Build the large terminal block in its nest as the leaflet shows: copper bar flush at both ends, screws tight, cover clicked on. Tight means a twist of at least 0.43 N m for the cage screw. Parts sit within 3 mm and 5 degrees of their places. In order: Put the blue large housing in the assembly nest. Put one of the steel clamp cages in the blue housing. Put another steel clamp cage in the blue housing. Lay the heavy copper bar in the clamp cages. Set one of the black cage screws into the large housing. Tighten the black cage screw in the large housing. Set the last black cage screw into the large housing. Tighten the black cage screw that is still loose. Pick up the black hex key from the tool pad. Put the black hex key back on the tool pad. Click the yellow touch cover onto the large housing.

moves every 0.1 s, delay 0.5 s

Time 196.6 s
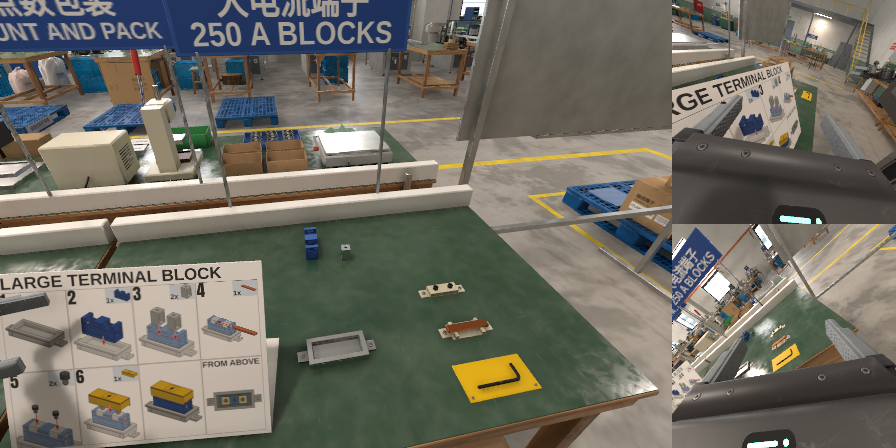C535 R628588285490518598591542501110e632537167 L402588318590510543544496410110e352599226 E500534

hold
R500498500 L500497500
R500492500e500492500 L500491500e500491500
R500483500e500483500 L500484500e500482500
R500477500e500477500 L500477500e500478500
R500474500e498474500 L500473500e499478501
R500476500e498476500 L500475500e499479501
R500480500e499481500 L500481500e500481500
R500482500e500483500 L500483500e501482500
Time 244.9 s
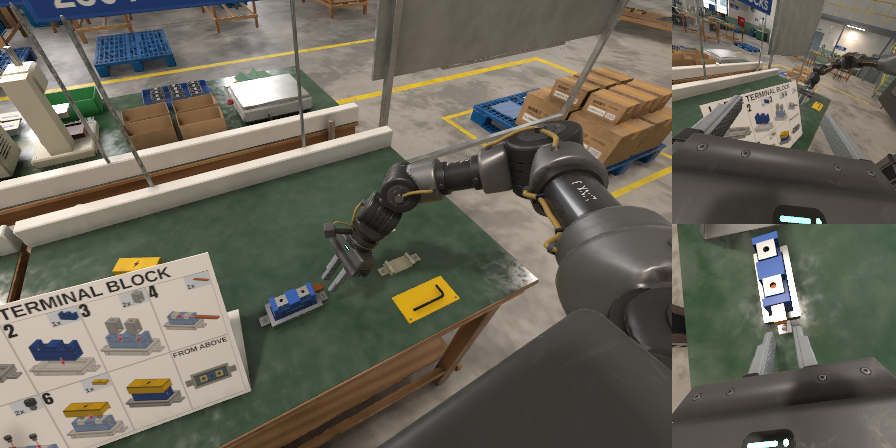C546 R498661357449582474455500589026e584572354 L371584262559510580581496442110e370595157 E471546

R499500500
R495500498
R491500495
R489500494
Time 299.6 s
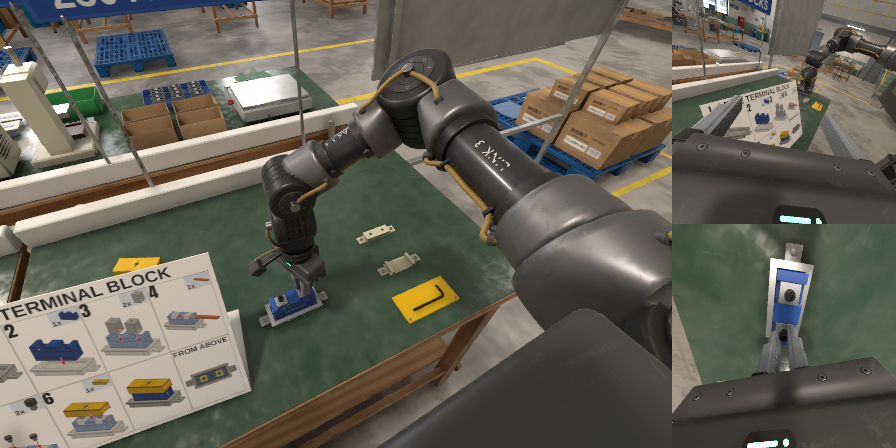C546 R483655349500600500444500583012e532551357 L371584262559510580581496442110e370595157 E471546

R500501500501559500500
R500501501500560500500
R500501501500560500500e505509500
R500501501500560500500e503503500
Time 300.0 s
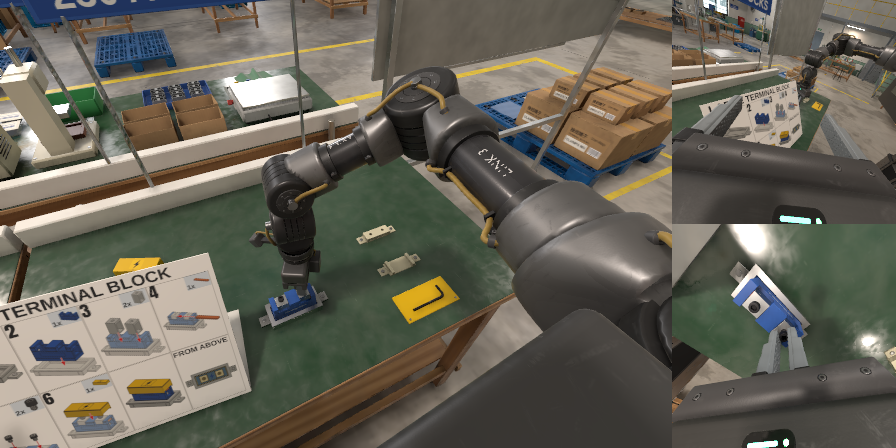C546 R483655349501600500530500595012e535556358 L371584262559510580581496442110e370595157 E471546

R500501501500560500500e501499500
R500501500500560500500
R500501500500559500500e499500500
R500501500500560500500
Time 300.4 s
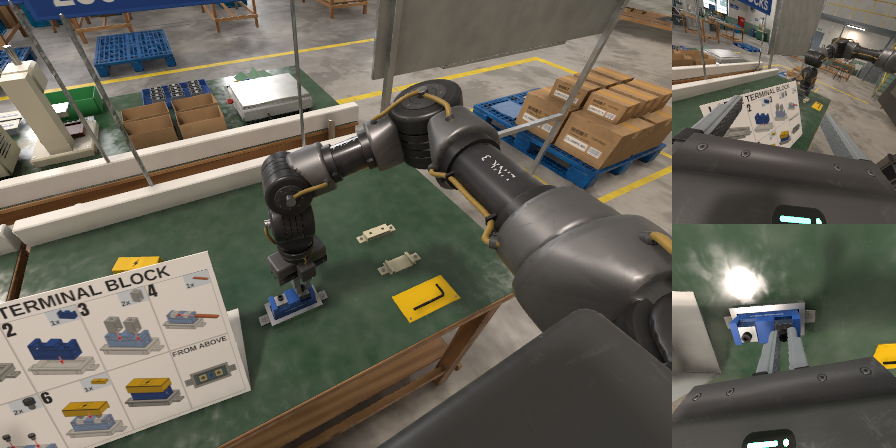C546 R483654349500600500593500536012e537560358 L371583263559510580581496442110e370594158 E471546

R500501500500559500500e500500500
R501501500500559500500e499499500
R501501500500559500500
R501501500500559500500e499500500
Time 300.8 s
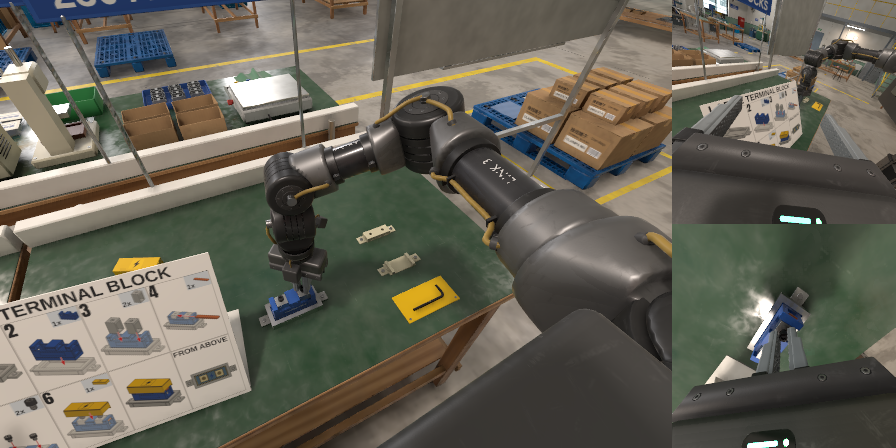C546 R483655350500600500586500450012e538561358 L371584263559510580581496442110e370595158 E471546

R501501500499560500500
R500501500499559500500e502505500
R500501500500556500500
R500501500500535500500
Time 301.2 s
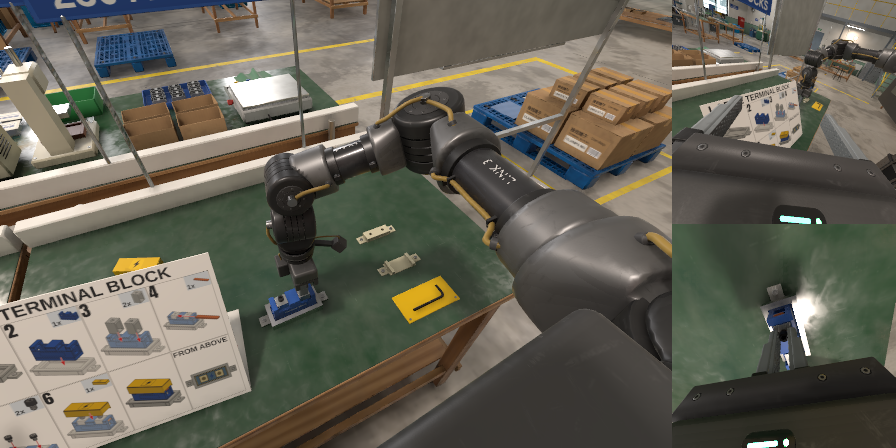C546 R483655350500600500515500401012e538562358 L371584263559510580581496442110e370595157 E471546

hold
hold
R500501500500500500500
hold
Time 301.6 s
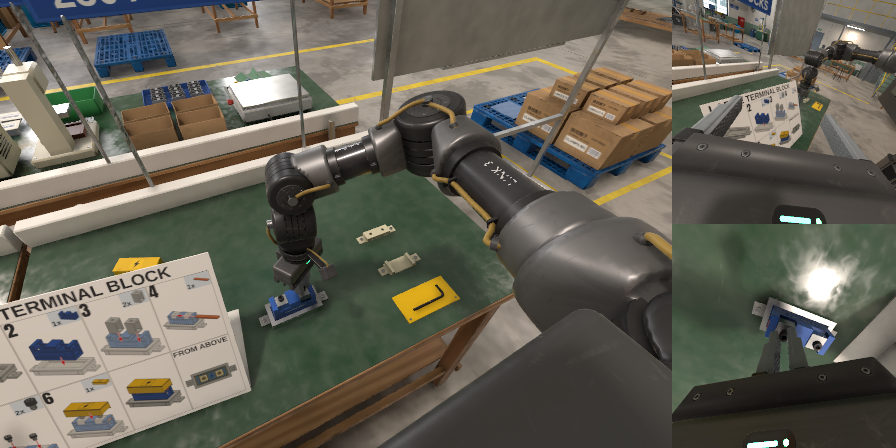C546 R483655350500600500433500426012e538563358 L371584263559510580581496442110e370595158 E471546

hold
R500501500500499500510
R500501500500499500507
hold
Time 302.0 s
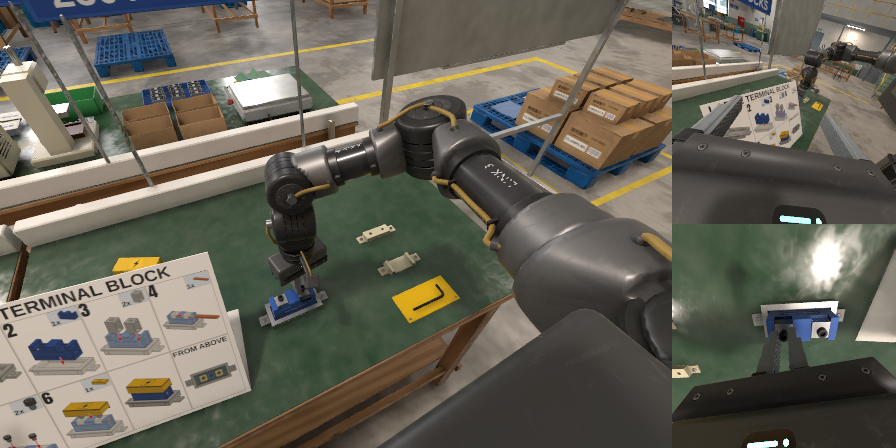C546 R483655350499600500419500441012e539564358 L371584263559510580581496442110e370595158 E471546

R500500500
R500500500500496500500
R500500500500475500500
R500499500500453500500
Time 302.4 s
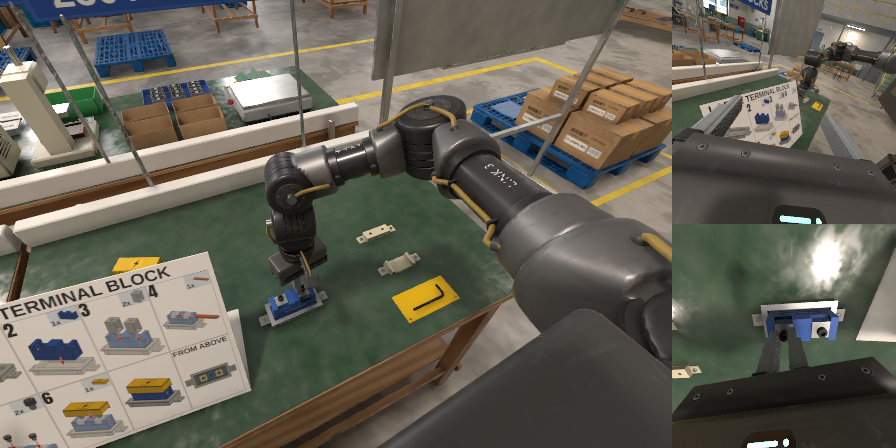C546 R483655350500600500419500442021e539564358 L371584263559510580581496442110e370595158 E471546

R500499499500442500500e496488500
R500500499500440500500
R500500500500440500500
R501500500500441500500e495488500
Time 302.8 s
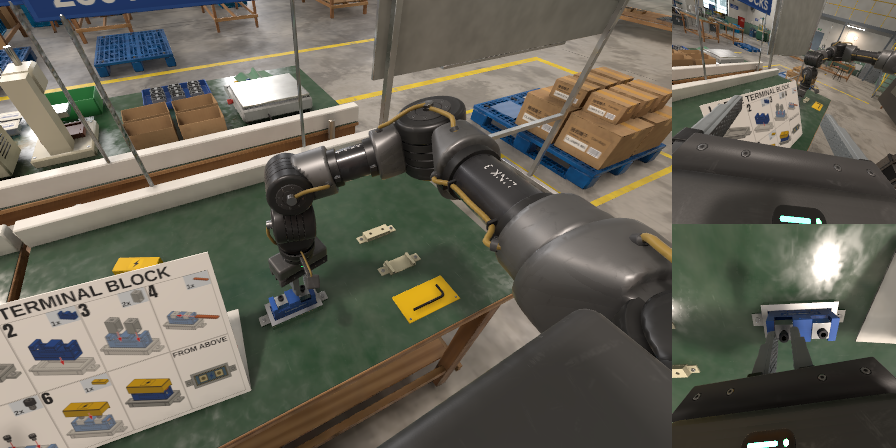C546 R483655350500600500423500436019e538564358 L371584262559510580581496442110e370595157 E471546

R501500501500440500500
R500500500500440500500
R500499500500441500500e493487499
R500499500500441500500
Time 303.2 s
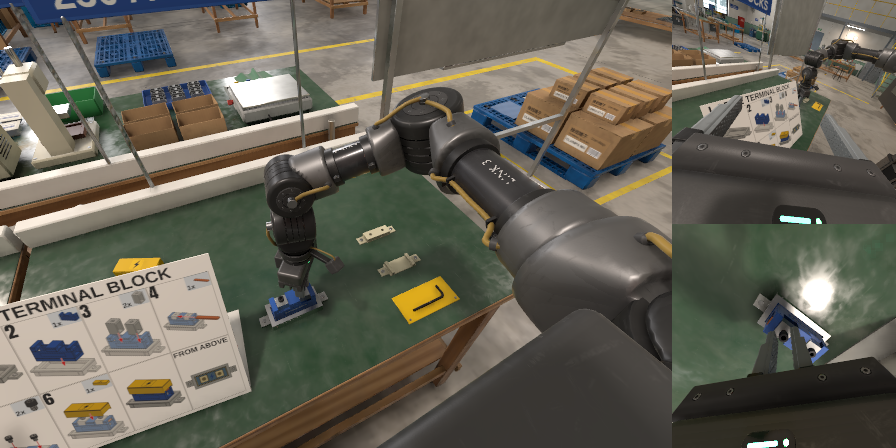C546 R483656349500600500487500401019e537561358 L371585262559510580581496442110e370595157 E471546

R500500500500440500500
R501501500500440500500e493487498
R500500500500440500500
R500499500500440500500
